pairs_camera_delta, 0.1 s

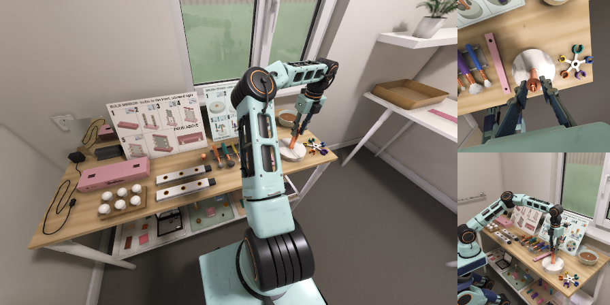R 340 -105 750, 0 68 73, 96 -22 20, 32. Base. Head -18 47. Camera 623, 0 -69 -73

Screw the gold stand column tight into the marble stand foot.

position x=-1 y=+1 z=+1 rotation rx=+0.0 ry=+17.5 rz=+18.5 grip=+11 | base forward=+0 left=+0 turn_left=+0.0 | head pan=+0.1 tilt=+0.1
